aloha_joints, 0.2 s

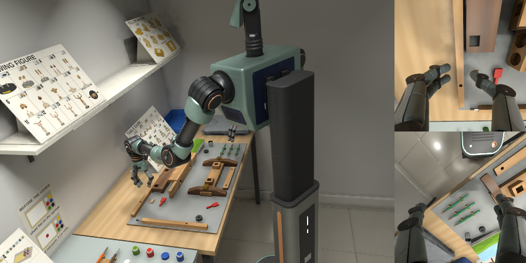R joints 5 0 107 0 -112 -90, 433 -238 162, 0 0 -100, 0 100 0, 126, tips 0 -75 146, 12 74 147, -12 74 147. L joints 26 13 63 12 -89 24, 550 351 88, 1 0 -100, -87 -49 -1, 36, tips 0 27 145, 12 -26 147, -12 -26 147. Torso joints 874. Base. Camera -788 893 992, 75 -51 -42, -62 -77 -15
[0.452, 0.232, 1.100, 0.209, -1.554, 0.413, 0.28, 0.000, 0.027, 0.145, 0.012, -0.026, 0.147, -0.012, -0.026, 0.147, 0.085, 0.000, 1.871, -0.001, -1.956, -1.572, 1.00, 0.000, -0.075, 0.146, 0.012, 0.074, 0.147, -0.012, 0.074, 0.147, 0.874, 0.000, 0.000, 0.000]

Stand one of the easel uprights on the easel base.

[0.458, 0.227, 1.075, 0.203, -1.537, 0.445, 0.28, 0.000, 0.027, 0.145, 0.012, -0.026, 0.147, -0.012, -0.026, 0.147, 0.085, 0.001, 1.870, -0.001, -1.956, -1.571, 1.00, 0.000, -0.075, 0.146, 0.012, 0.074, 0.147, -0.012, 0.074, 0.147, 0.874, 0.000, 0.000, 0.000]
